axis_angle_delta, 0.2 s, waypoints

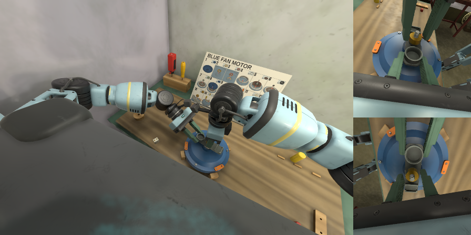R 392 33 139, -1 0 -100, 99 14 -1, 35. L 401 84 113, -17 -87 -47, -98 19 1, 33. Base. Camera 111 36 576, 57 30 -77, 46 -89 0

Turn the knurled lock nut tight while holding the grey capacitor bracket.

right rotation: 0.00 0.00 1.00 9.0
left position: 0.0 0.0 0.1; rotation: -0.31 0.45 0.84 0.3; gripper: 2.9
base: 0.0 0.0 0.0
